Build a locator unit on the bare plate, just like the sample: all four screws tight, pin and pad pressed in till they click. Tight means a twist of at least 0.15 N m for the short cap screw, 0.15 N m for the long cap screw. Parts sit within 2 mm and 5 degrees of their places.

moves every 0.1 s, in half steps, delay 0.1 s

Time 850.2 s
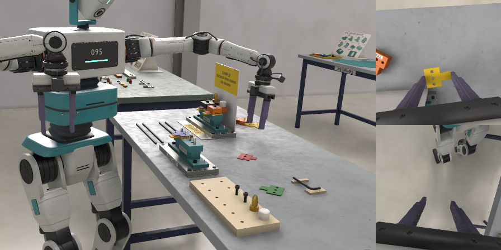C516 R409603560500600500593500537070e337549541 L574625679492600497538500408074e518547722

L456474387498552501500
L449476391500554500500
L441474398500554500500
L434474401498556501500e501480452
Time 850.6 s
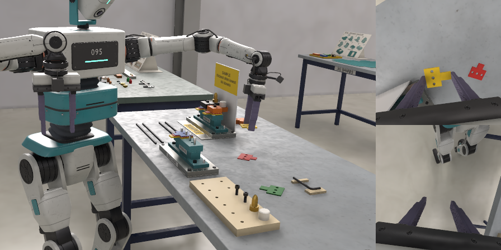C516 R409603560500600500593500537070e337549541 L563619654492600501497501400074e520543710

L426474406498558501500e499478453
L420474412500558500500e496476452
L415476416500556500500
L415476416499556503500
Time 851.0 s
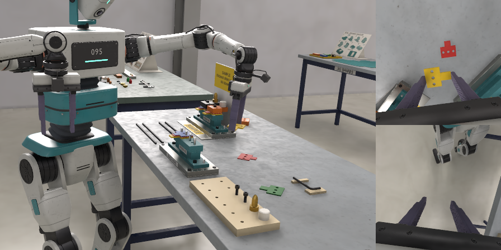C516 R409603560500600500593500537070e337549541 L545614634493600505454501411074e519538700

L415474416499554503500
L415476416498552501500
L415476416500550500500
L415476416500544500500
